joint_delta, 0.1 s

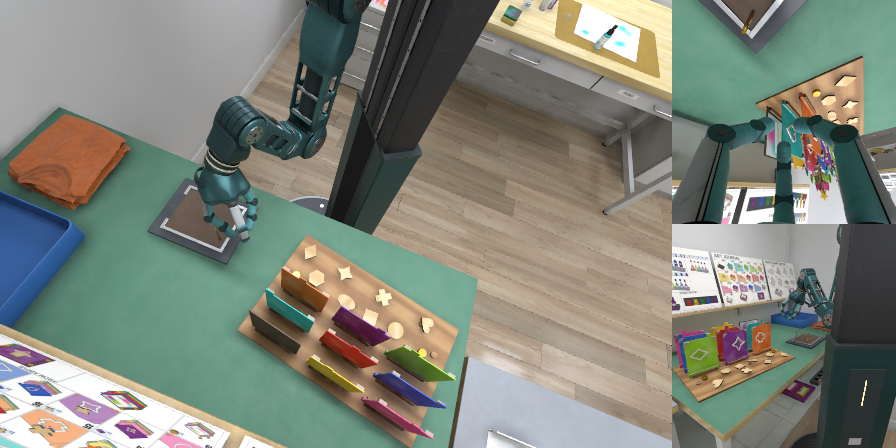R joints -37 3 141 -7 -110 -121, 302 238 182, -14 49 -86, -94 22 27, 27, tips 0 -22 153, 19 11 152, -19 11 152. Torso joints 776. Base. Camera 286 558 863, -25 -39 -89, -95 26 15

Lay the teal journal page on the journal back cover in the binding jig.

R450536479525516471501t500500500i500500500m500500500 B500500500
